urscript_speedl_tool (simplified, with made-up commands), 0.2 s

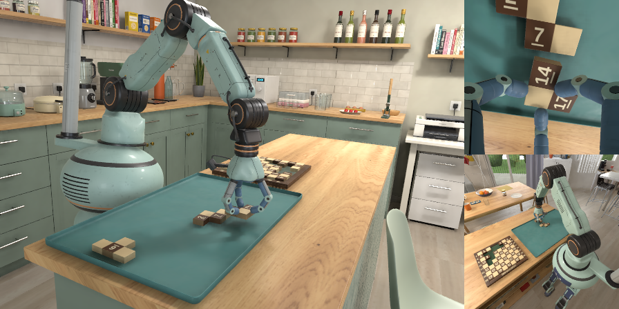R 45 353 838, 1 100 -1, 72 0 69, 36, tips 0 -26 132, 23 13 133, -22 12 133. Base. Camera 1245, 1 24 97, 100 -5 0

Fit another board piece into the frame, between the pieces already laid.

speedl(in_tool([0.113, 0.191, -0.041, -0.01, -0.01, -0.62]), a=5)
rq_move(218)
set_thumb([0.000, 0.000, 0.000])
set_index([0.000, 0.000, 0.000])
set_middle([0.000, 0.000, 0.000])
set_base([0.000, 0.000, 0.00])
